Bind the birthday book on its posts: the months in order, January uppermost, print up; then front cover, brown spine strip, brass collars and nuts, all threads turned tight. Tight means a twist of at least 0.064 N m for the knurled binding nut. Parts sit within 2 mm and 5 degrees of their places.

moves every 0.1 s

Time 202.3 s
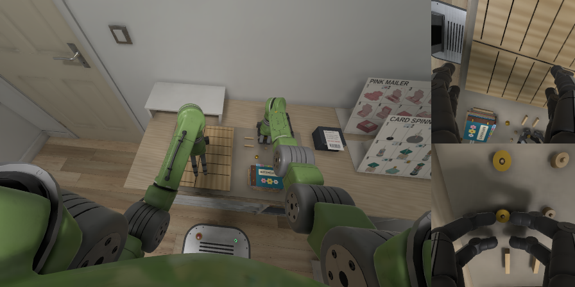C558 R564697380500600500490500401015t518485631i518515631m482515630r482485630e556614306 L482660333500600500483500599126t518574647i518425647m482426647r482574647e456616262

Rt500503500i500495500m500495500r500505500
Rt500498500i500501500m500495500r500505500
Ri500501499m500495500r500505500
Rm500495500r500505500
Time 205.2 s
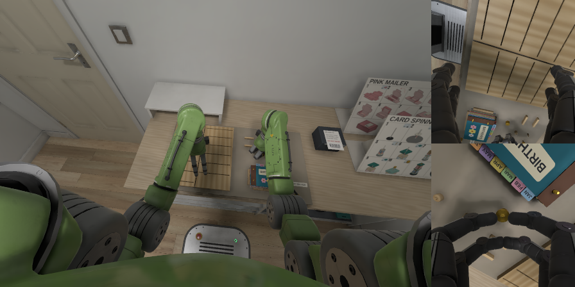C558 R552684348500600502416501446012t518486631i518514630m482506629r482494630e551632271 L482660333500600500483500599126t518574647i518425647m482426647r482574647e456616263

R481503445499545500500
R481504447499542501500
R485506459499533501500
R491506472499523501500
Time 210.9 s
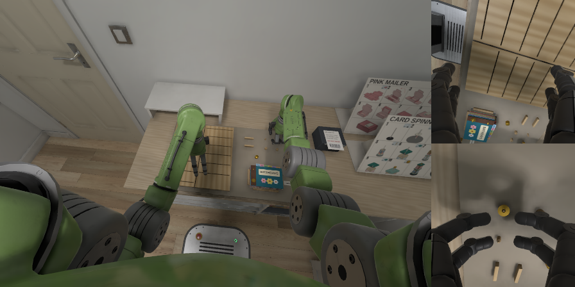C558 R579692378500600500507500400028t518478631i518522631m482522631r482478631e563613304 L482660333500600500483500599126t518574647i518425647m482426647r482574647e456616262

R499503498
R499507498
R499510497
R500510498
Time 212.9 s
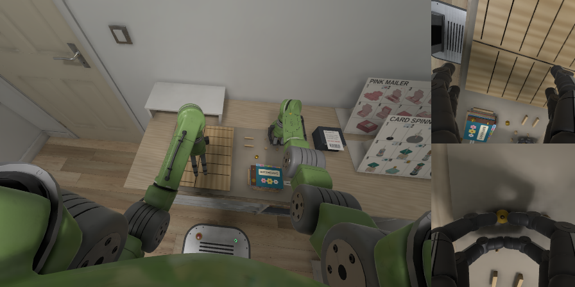C558 R579697377500600501507501400011t518486630i518513630m482506630r482494630e563614304 L482660333500600500483500599126t518574647i518425647m482426647r482574647e456616262

Ri500493497m500495497r500506497
Rt500504498
hold
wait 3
R499497498
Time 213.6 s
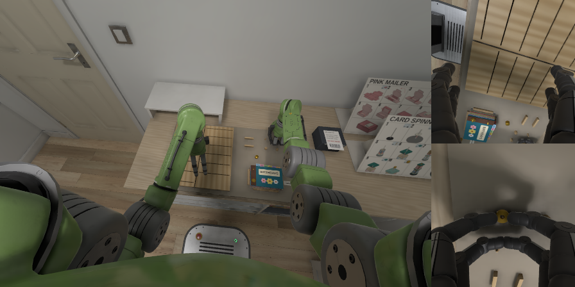C558 R579697377500600501507501400011t518486631i518513630m482506630r482495630e563614304 L482660333500600500483500599126t518574647i518425647m482426647r482574647e456616262

R499492498
R500485499
R499479498500502499500
R492473490500512500500
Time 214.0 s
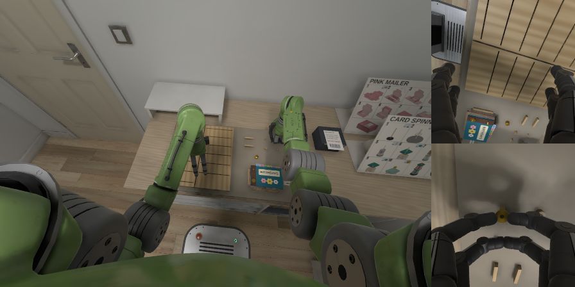C558 R578691377500600501505501400011t518486631i518513630m482506630r482495630e563615302 L482660333500600500483500599126t518574647i518425647m482426647r482574647e456616262

R484471481499523500500
R475480471499536500500
R469492464499545500500
R466500460500550500500
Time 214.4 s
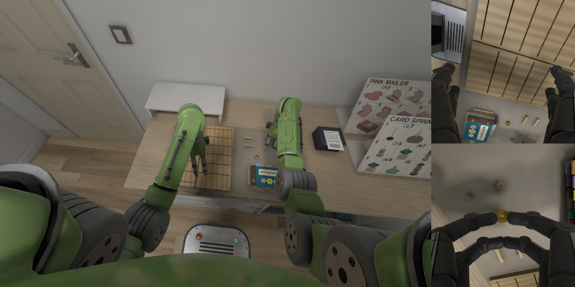C558 R568684365500600501454501411011t518486631i518513630m482506630r482495630e558622290 L482660333500600500483500599126t518574647i518425647m482426647r482574647e456616262

R466500460500551501500
R466500460499552501500
R467501461499551501500
R467503461499550501500
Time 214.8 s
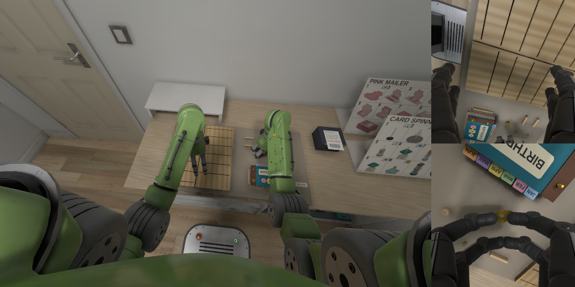C558 R555684349500600501407501463011t518486631i518513630m482506630r482495630e552631274 L482660333500600500483500599126t518574647i518425647m482426647r482574647e456616263

R468504463499547501500
R475505471499537501500
R483505480499525500500
R492504490499513500500
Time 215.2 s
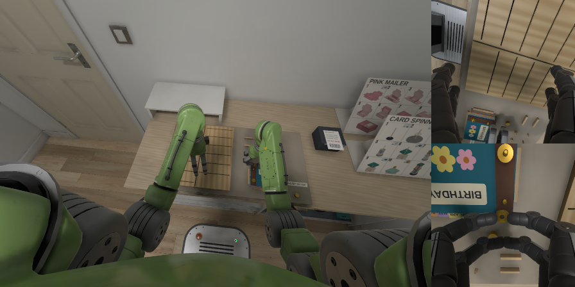C558 R546686339501600500400501509011t518486631i518513630m482506630r482495630e550635263 L482660334500600500483500599126t518574647i518425647m482426647r482574647e456616263

hold
hold
hold
hold
hold
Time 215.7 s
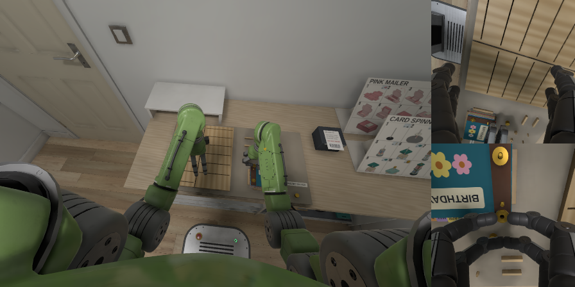C558 R546687339500600500401500511011t518486631i518513630m482506630r482495630e549636263 L482660333500600500483500599126t518574647i518425647m482426647r482574647e456616263

hold
R500499499
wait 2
R499500496500500499500
R499500493501500497500
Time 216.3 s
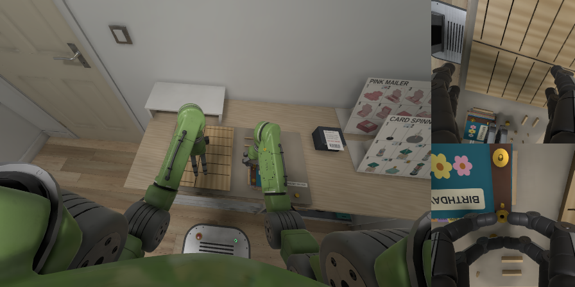C558 R546687338501600500401501511011t518486631i518513630m482506630r482495630e549636262 L482660333500600500483500599126t518574647i518425647m482426647r482574647e456616263

R498501492501500497500
R498502493500500497500
R499504495
R500504498
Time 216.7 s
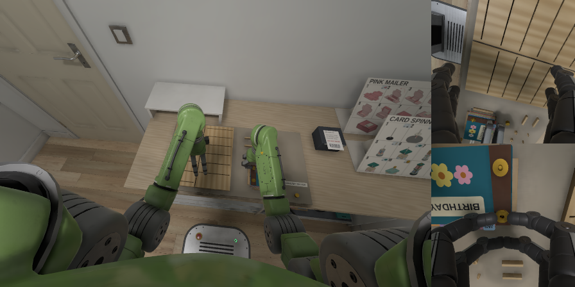C558 R545688336505600500401505511011t518486631i518513630m482506630r482495630e549636260 L482660334500600500483500599126t518574647i518425647m482426647r482574647e456616263

R500505499
R500505500
R500505499
R500504499i500495498m500496498r500505498
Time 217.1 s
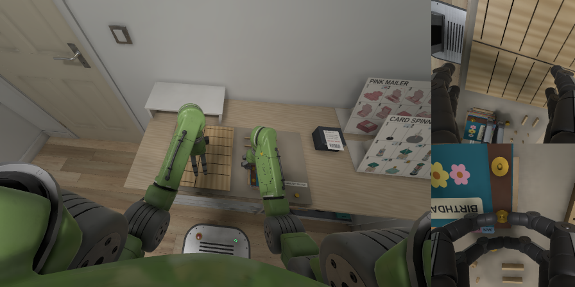C558 R546690336505600500401505511011t518486631i518513630m482506630r482495630e549637260 L482660333500600500483500599126t518574647i518425647m482426647r482574647e456616263

Rt500501499i500498499m500498499r500502499
Rt500499500i500501500m500501500r500499500
Rt500498500m500501500
Rt500498500i500503500m500502500r500498500
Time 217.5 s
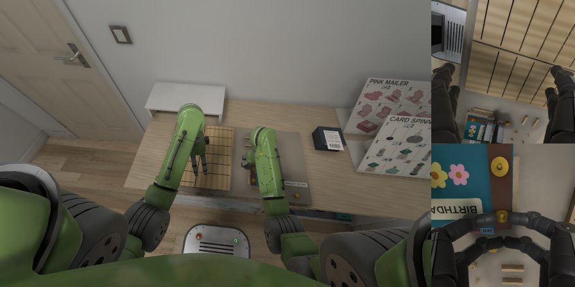C558 R545690336505600500401504511013t518485631i518514630m482508630r482493630e549637260 L482660333500600500483500599126t518574647i518425647m482426647r482574647e456616263

Rt500494500i500507500m500510500r500489500
Rt500493500i500509500m500512500r500486500
Rt500496500i500505500m500510500
hold
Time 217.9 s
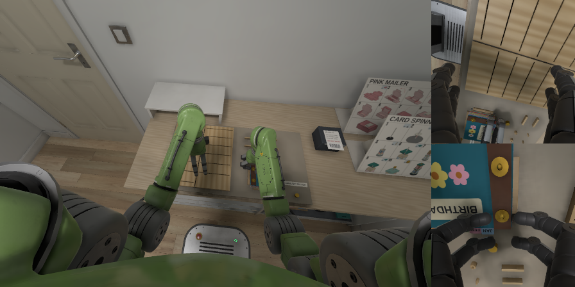C558 R545690336505600500401504511026t518479631i518521631m482519630r482480630e549637260 L482660333500600500483500599126t518574647i518425647m482426647r482574647e456616263

Rm500503500
hold
hold
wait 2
R500490499
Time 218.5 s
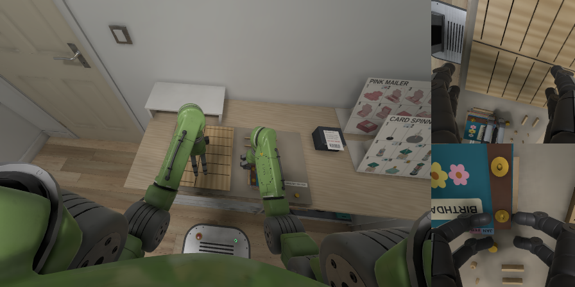C558 R545690336505600500401505511026t518479631i518521631m482521630r482479631e549637260 L482660333500600500483500599126t518574647i518425647m482426647r482574647e456616263

R500481499
R500476499
R500478499
R500486499
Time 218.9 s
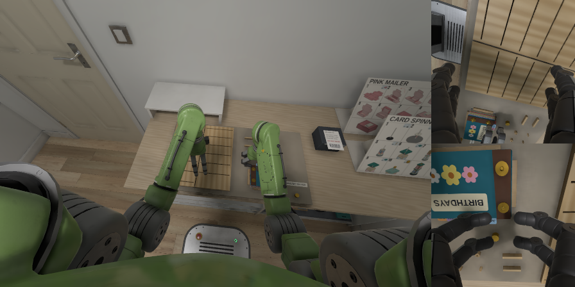C558 R545681336504600500401504511026t518479631i518521631m482521630r482479631e549635260 L482660333500600500483500599126t518574647i518425647m482426647r482574647e456616263

R500494500
R500499499500500500500
hold
hold
B499500500
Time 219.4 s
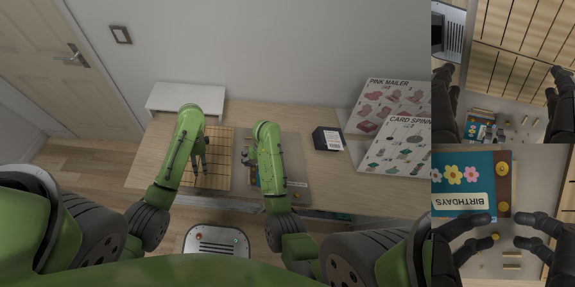C558 R546681336504600500401504511026t518479631i518521631m482521630r482479631e549635260 L482660333500600500483500599126t518574647i518425647m482426647r482574647e456616263

B490500499
B476499499
B462499498
B459499498
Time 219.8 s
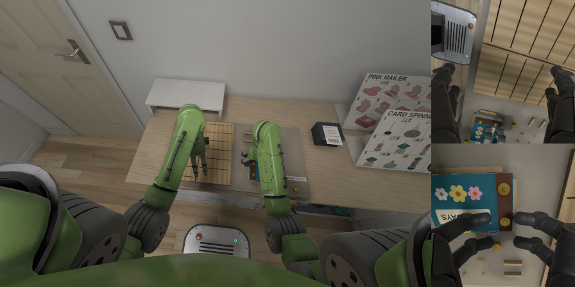C559 R545681334504600500401504511026t518479631i518521631m482521630r482479631e549635259 L481660332500600500483500599126t518574647i518425647m482426647r482574647e456616262

B467500499
B484500500
R500503507
hold
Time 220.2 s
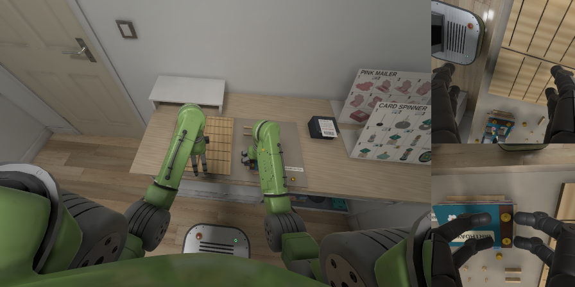C558 R546680338505600501401504511026t518479631i518521631m482521630r482479631e549635264 L482659336500600501483499599126t518574647i518425647m482426647r482574647e456616266

hold
hold
hold
hold
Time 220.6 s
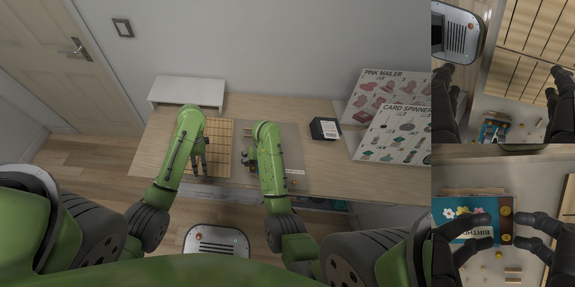C558 R545681335504600500401504511026t518479631i518521631m482521630r482479631e549635260 L482660333500600500483500599126t518574647i518425647m482426647r482574647e456616262

hold
hold
hold
hold
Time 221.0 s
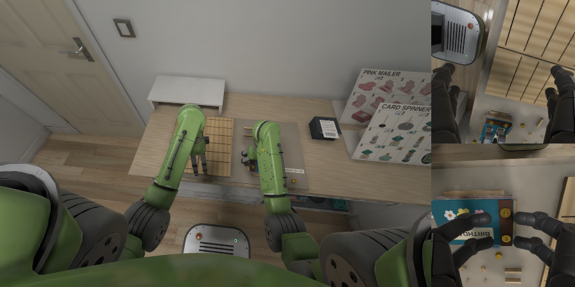C558 R545681336504600500401504511026t518479631i518521631m482521630r482479631e549635260 L482660334500600500483500599126t518574647i518425647m482426647r482574647e456616263

Rt500498502i500502502m500502502r500498502
Rt500487511i500513511m500513511r500487511
Rt500473516i500532517m500532517r500468517
Rt500459513i500540514m500540514r500460514
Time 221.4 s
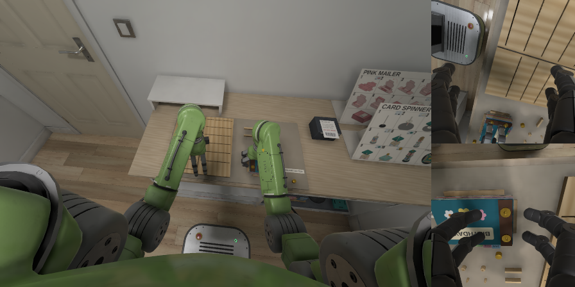C558 R545681336504600500401504511069t519458645i518543646m482543645r482457646e549635261 L482660333500600500483500599126t518574647i518425647m482426647r482574647e456616263

Rt500467505i500534505m500534505r500466505
Rt500476499i500523499m500523499r500477499
hold
hold
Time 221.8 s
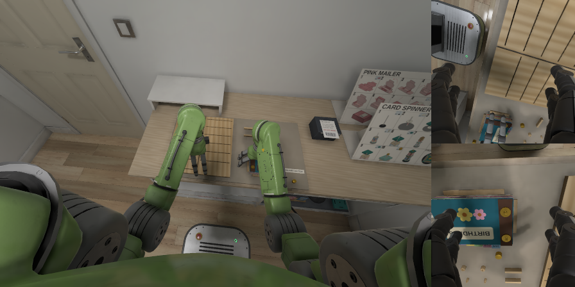C558 R545681336504600500401504511126t519427647i518573647m482573647r482427647e549635260 L482660333500600500483500599126t518574647i518425647m482426647r482574647e456616263

hold
R500498498500500501500t500510500i500495500m500494500r500505500
R500497499500500502500t500513500i500489500m500488500r500511500
R501497502500498503500t500511500i500489500m500489500r500511500
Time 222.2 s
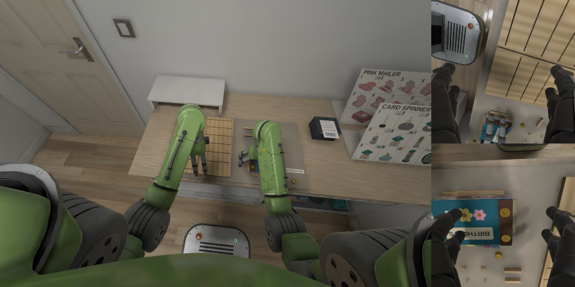C558 R545680336503600500401503510112t519437647i518565647m482564647r482435647e549635261 L482660334500600500483500599126t518574647i518425647m482426647r482574647e456616263

R501497505500495503500t500507499i500490499m500489499r500510499
R501497508500492502500t500505500i500490500m500489500r500510500
R501498510500490501500t500505500i500489500m500489500r500511500
R502500513500487500500t500505500i500489500m500488500r500511500
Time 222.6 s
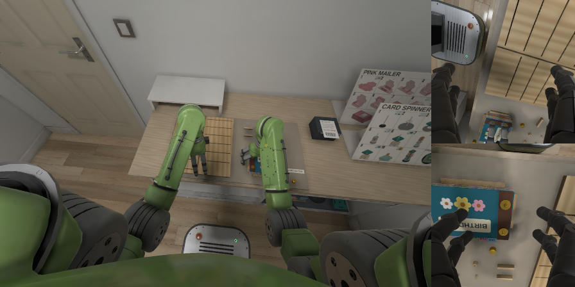C558 R546680340500600500400500499092t519445647i518552647m482551647r482448647e549634264 L482660333500600500483500599126t518574647i518425647m482426647r482574647e456616263

R502500516500485500500t500506500i500489500m500488500r500511500
R502499518500483500500t500507500i500489500m500488500r500511500
R502499518500483500500t500508500i500488500m500488500r500512500
R502499518500482500500t500509500i500488500m500488500r500512500
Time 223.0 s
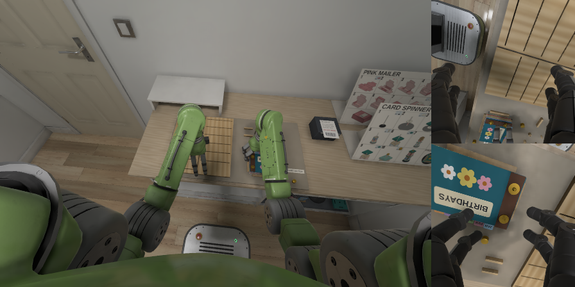C558 R547680347500600499403500475069t519454647i518539647m482536647r482461647e549631271 L482660333500600500483500599126t518574647i518425647m482426647r482574647e456616263

R502499518501482500500t500509500i500488500m500488500r500512500
R503499519501483500500t500508500i500488500m500488500r500512500
R503499518500483500500t500511500i500489500m500495500r500511500
R502499518500482500500t500512500i500494500m500495500r500506500
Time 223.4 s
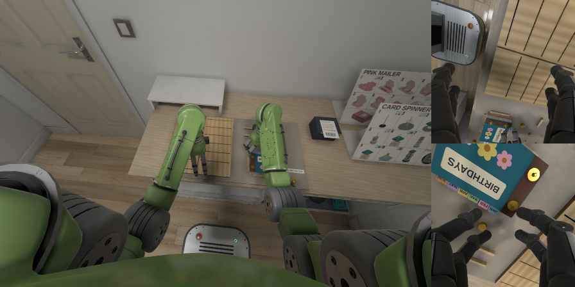C558 R548680355500600499413499451043t519466647i518525647m482525647r482475647e549628278 L482660333500600500483500599126t518574647i518425647m482426647r482574647e456616263

R502499519501482500500t500512500i500496500m500497500r500504500
R502499519501483500500t500501499i500496499m500496499r500504499
R502499518501483500500t500504499i500490498m500491498r500509498
R502499518501483500500t500505500i500499500m500499500r500501500
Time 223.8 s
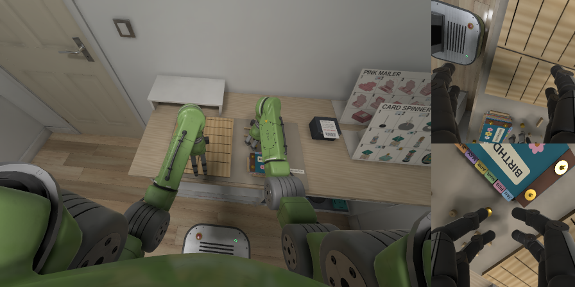C558 R549680363500600500427500431028t519474646i518518646m482519646r482482646e550625286 L482660333500600500483500599126t518574647i518425647m482426647r482574647e456616262

R502501517500483500500t500503499i500498499m500498499r500502499
R502505516500485500500t500500501i500504501m500504501r500496501
R502510513501487500500t500501501
R502513509501491500500
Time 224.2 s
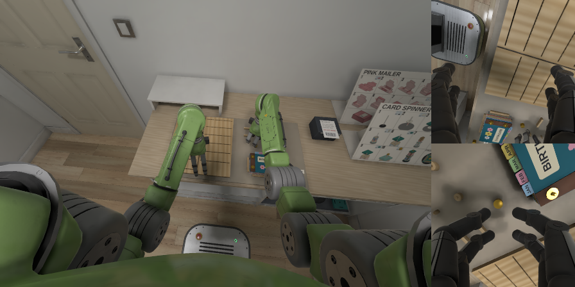C558 R549683369500600499443499418028t519477647i518521647m482522646r482479647e550622292 L482660333500600500483500599126t518574647i518425647m482426647r482574647e456616262

R501515506501494500500t500502500
R500514503501496500500
R500512501501497500500
R500509502501498500500
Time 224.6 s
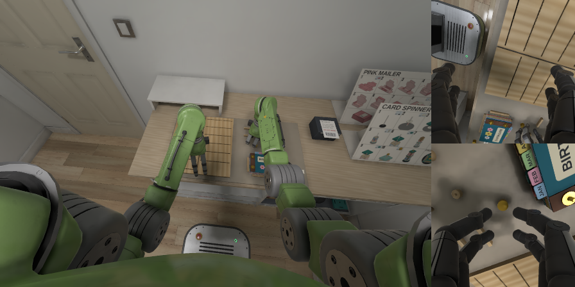C558 R549689371500600500448500415028t519478647i518521647m482522647r482478647e550622294 L482660333500600500483500599126t518574647i518425647m482426647r482574647e456616262

R500508501500498500500
R500505500
R500502500
hold
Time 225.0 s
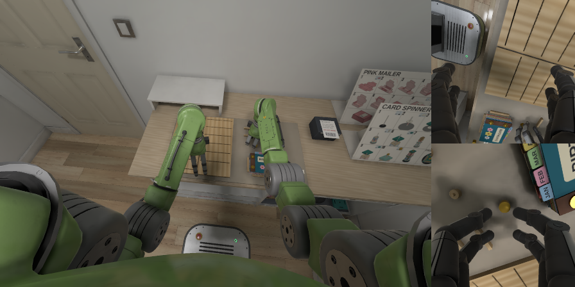C558 R549691372500600499449499414028t519478647i518521647m482522647r482478647e550622295 L482660333500600500483500599126t518574647i518425647m482426647r482574647e456616262

R500499499
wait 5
R500499498
hold
hold
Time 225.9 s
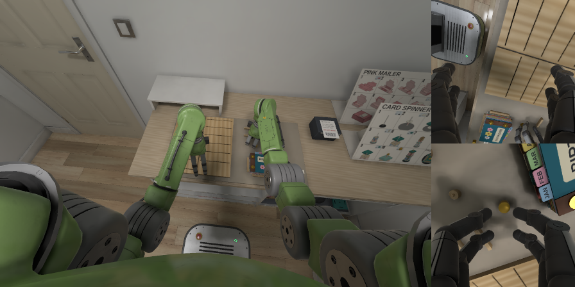C558 R550691371500600500449499414028t519478647i518521647m482522647r482478647e550622295 L482660333500600500483500599126t518574647i518425647m482426647r482574647e456616262

hold
R500504498
R501509496501500499500
R501511496
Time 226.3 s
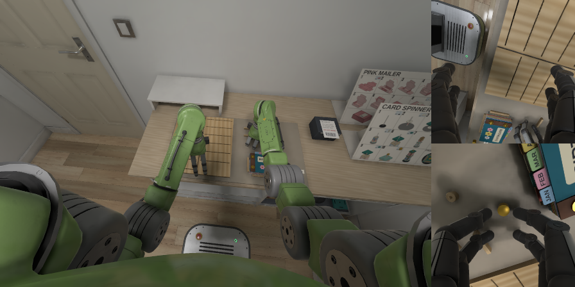C558 R550693371501600500449500414028t519478647i518521647m482522647r482478647e550623294 L482660333500600500483500599126t518574647i518425647m482426647r482574647e456616262

R500509498t500503500i500497500m500497500r500503500
R500505499t500505500i500495500m500495500r500505500
Rt500505500i500495500m500495500r500505500
Rt500505500i500494500m500495500r500505500
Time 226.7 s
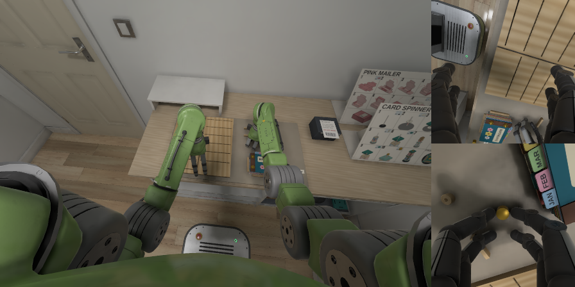C558 R550695371501600500449501414019t519483647i518518647m482518647r482483647e550623294 L482660333500600500483500599126t518574647i518425647m482426647r482574647e456616263

Rt500505500i500494500m500495500r500505500
Rt500505500i500494500m500495500r500505500
Rt500500499i500498499m500495500r500506500
Rm500495500r500506500
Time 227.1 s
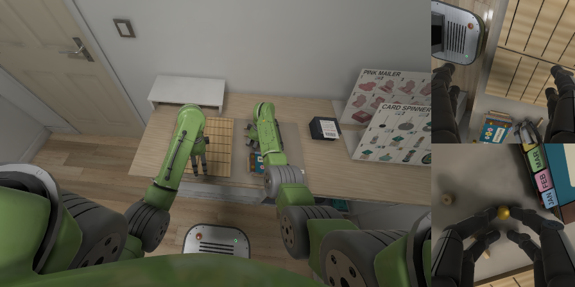C558 R550695371501600500449501414016t519485647i518517647m482512647r482489647e550623294 L482660333500600500483500599126t518574647i518425647m482426647r482574647e456616263

Rm500495500r500506500
Rm500495500r500506500
Rt500500501i500499500m500495500
Rt500503499i500494498m500496498r500505498
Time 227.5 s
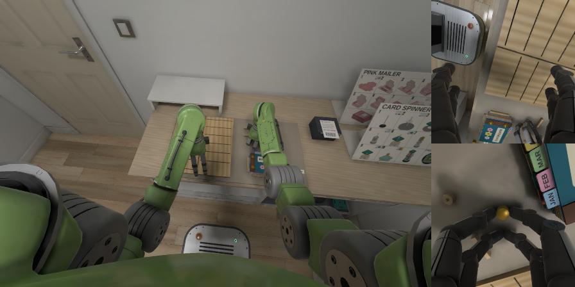C558 R550695371501600501449501414016t519484647i518516647m482507647r482493648e550623294 L482660333500600500483500599126t518574647i518425647m482426647r482574647e456616262

Rt500509497i500486495m500489494r500512494
Rt500514494i500480491m500482490r500520489
Rt500512494i500483492m500484491r500517490
Rt500507497i500490496m500491496r500510495
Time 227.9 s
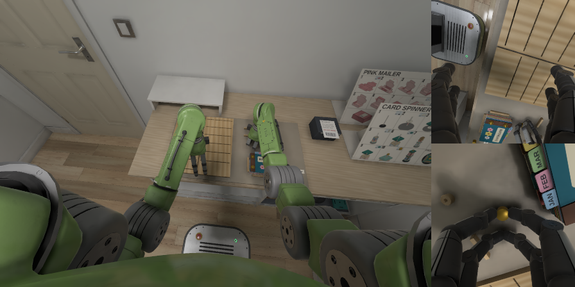C558 R550695371501600500449501414012t519485646i518514646m482506645r482495646e550623294 L482660333500600500483500599126t518574647i518425647m482426647r482574647e456616262

Rt500505498i500492497m500493497r500508496
hold
hold
hold
R500498499
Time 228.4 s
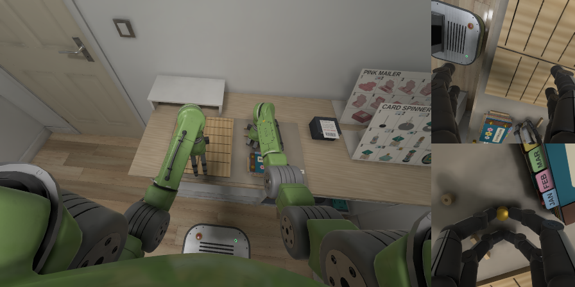C558 R550695371501600500449501414013t519485646i518514646m482506646r482494646e550623294 L482660333500600500483500599126t518574647i518425647m482426647r482574647e456616262

R500495499
R500491499
R499484499
R499478498500498500500
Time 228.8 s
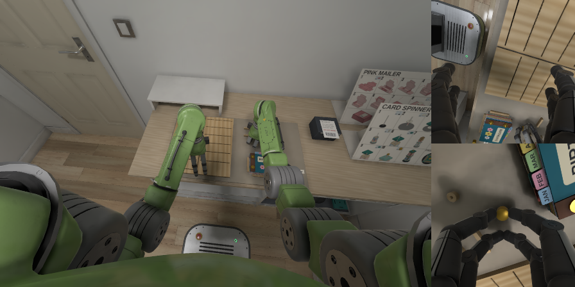C558 R550691371501600501449501414013t519485646i518514646m482506646r482494646e550623293 L482660333500600500483500599126t518574647i518425647m482426647r482574647e456616262

R500468493500489500500
R500464486499478500500t500507498i500491497m500492496r500509496
R499474478499464500500
R499488471499452500500t500508497i500489496m500489495r500512495
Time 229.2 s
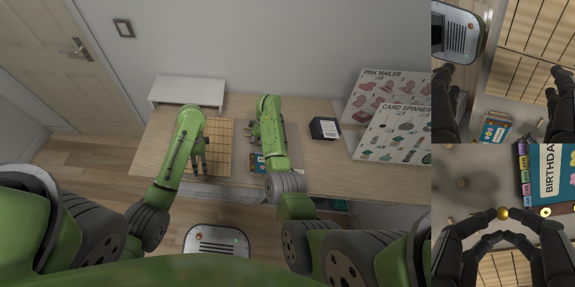C558 R550680365500600501484501401013t519485646i518514646m482506646r482495646e550623288 L482660333500600500483500599126t518574647i518425647m482426647r482574647e456616262

R499498468499446500500t500510496i500486494m500487494r500514493
R499500468499446500500t500511495i500484493m500485493r500516492
R499500468499446500500t500512494i500482492m500483491r500517490
R498500468499446500500t500513494i500480491m500482490r500519489
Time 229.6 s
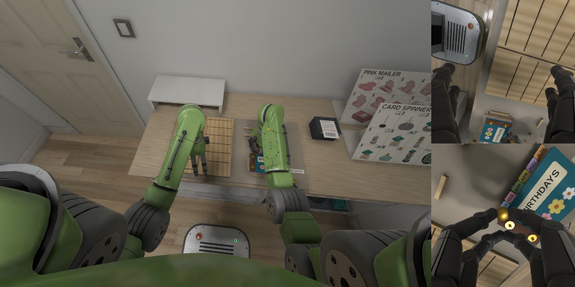C558 R549679352500600500557500418012t519486646i518514646m482506645r482495646e550625276 L482660333500600500483500599126t518574647i518425647m482426647r482574647e456616263

R498500469500446500500
R498500468500446500500
R499500468500445500500
R499502469499446499500
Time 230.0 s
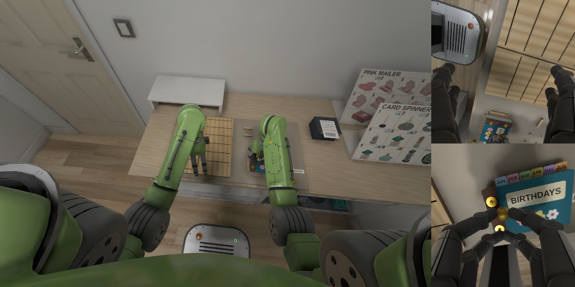C558 R549679339500600501598500480012t519486646i518514646m482506645r482495646e550625264 L482660333500600500483500599126t518574647i518425647m482426647r482574647e456616263

R499505469499446499500
R499506471499449500500
R499506477500460500500
R499505484500473500500
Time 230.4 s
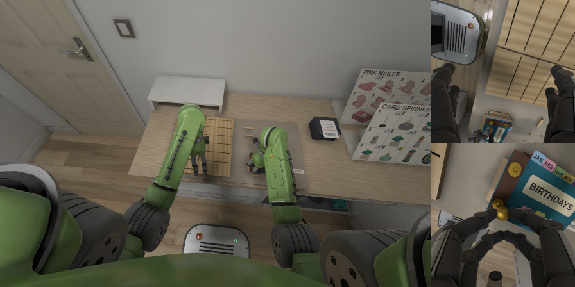C558 R548682329500600501591500542012t519486646i518514646m482506645r482495646e550625253 L482660334500600500483500599126t518574647i518425647m482426647r482574647e456616263

R499503492500486500500
R500501497499495500500t500510496i500483493m500485493r500516492
Rt500506498i500489496m500491496r500510495
Rt500504498i500492497m500493497r500508496
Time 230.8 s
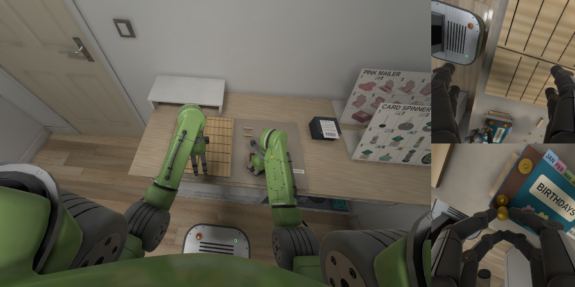C558 R548683328500600500587500549013t519485646i518514646m482506646r482495646e550624251 L482660334500600500483500599126t518574647i518425647m482426647r482574647e456616263

Rt500505498
Rr500508496
hold
hold
hold
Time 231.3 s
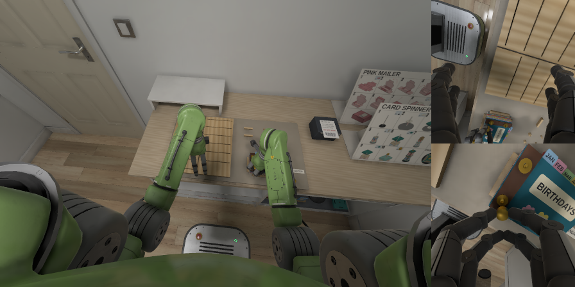C558 R548682328500600500587500549013t519485646i518514646m482506646r482494646e550624251 L482660334500600500483500599126t518574647i518425647m482426647r482574647e456616263

R499499501
R498500503
R496501505
R495501506500500501500
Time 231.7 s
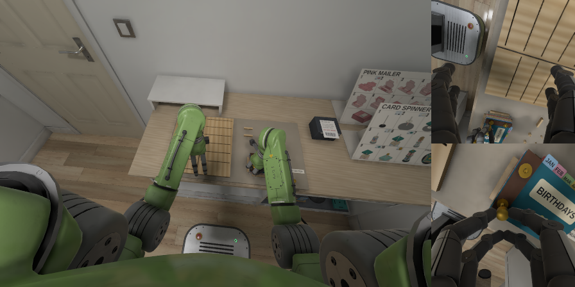C558 R547683329500600499587500549013t519485646i518514646m482506646r482494646e550624253 L482660334500600500483500599126t518574647i518425647m482426647r482574647e456616263

R496501505
R498501502
R500502500500500500500
R500503499
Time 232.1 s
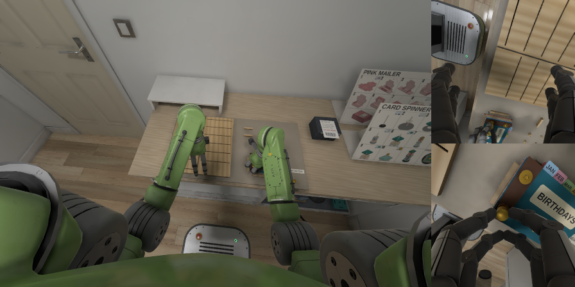C558 R547684331500600499587501549013t519485646i518514646m482506646r482494646e550625254 L482660333500600500483500599126t518574647i518425647m482426647r482574647e456616263

R500503499
R500503499
hold
hold
Rt500507498i500491497m500491496r500509496
